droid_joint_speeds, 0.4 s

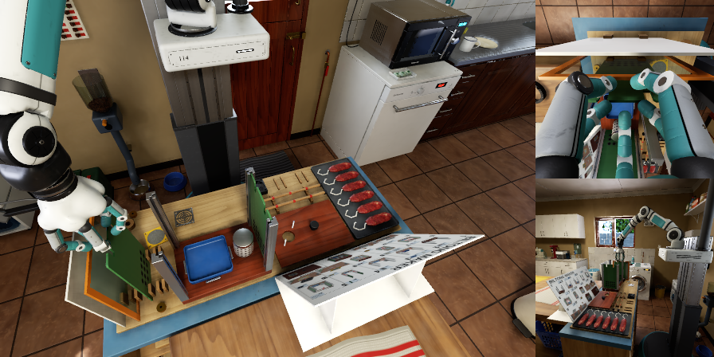R joints 30 47 85 0 48 -156, 592 -310 276, 0 -1 -100, -59 81 -1, 38, tips 0 -30 148, 27 -13 148, 16 21 147, -15 21 147, -25 -8 147. Torso joints 987. Base. Camera 940 -98 757, -60 25 -76, 35 94 4

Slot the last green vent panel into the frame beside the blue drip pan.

[-0.02, -0.06, 0.05, 0.00, 0.01, 0.02, 0.77, 0.000, 0.010, -0.004, -0.007, 0.008, -0.004, 0.000, 0.000, 0.000, 0.000, 0.000, 0.000, 0.000, 0.000, 0.000, 0.000, 0.000, 0.000, 0.000]
